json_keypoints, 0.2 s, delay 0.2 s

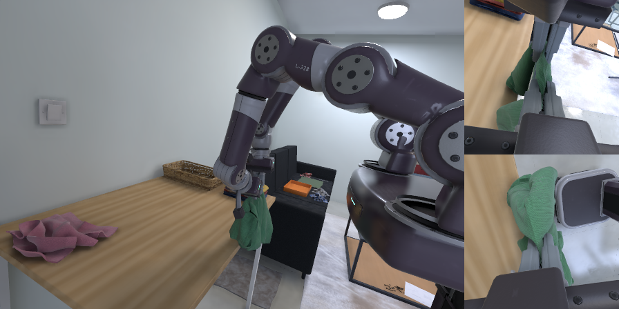R 414 -190 194, -11 0 -99, -99 -1 11, 7. L 411 -115 203, -6 -85 -53, -99 0 12, 8. Base. Camera 221 561 463, 38 -90 -19, -90 -41 14
{"right": {"points": [428.0, -189.9, 313.1, 427.7, -190.0, 192.4, 400.9, -190.4, 195.4]}, "left": {"points": [418.9, -12.8, 265.6, 397.6, -114.6, 204.3, 424.9, -114.6, 200.9]}, "base": [0.0, 0.0, 0.000]}

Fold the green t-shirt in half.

{"right": {"points": [475.1, -189.4, 285.7, 467.3, -189.3, 165.3, 442.2, -189.7, 169.6]}, "left": {"points": [463.2, -12.4, 237.8, 439.2, -114.4, 177.8, 465.7, -114.2, 173.0]}, "base": [0.0, -0.1, 0.000]}
